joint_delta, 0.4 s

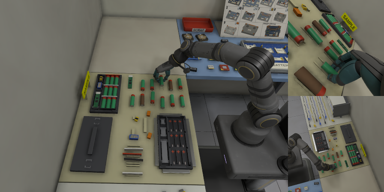R joints 0 26 -52 105 67 50 -87, 449 -254 817, 0 0 -100, 100 2 0, 14, tips 13 26 104, 20 52 106, 6 52 105. Torso joints 382. Base. Camera 566 480 1558, -3 -64 -76, -100 0 4

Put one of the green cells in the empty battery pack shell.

R361360439554344450639487t501512497i499493498m500495498 B500500500
